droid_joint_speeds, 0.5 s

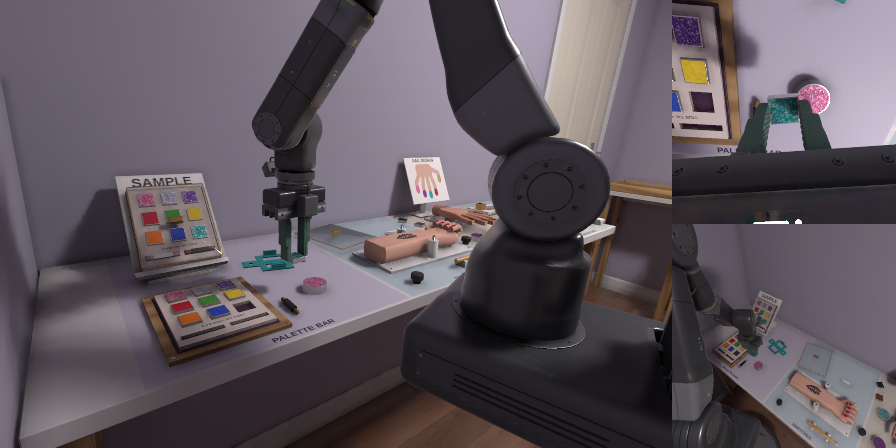R joints -17 36 110 -1 34 25, 435 44 83, 0 -1 -100, -14 -99 1, 29. Torso joints 476. Base. Camera 3 514 318, 56 -78 -27, -80 -59 5

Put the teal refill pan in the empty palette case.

[-0.45, 0.20, -0.16, -0.01, -0.04, 0.75, 0.79, 0.000, 0.000, 0.000, 0.000]
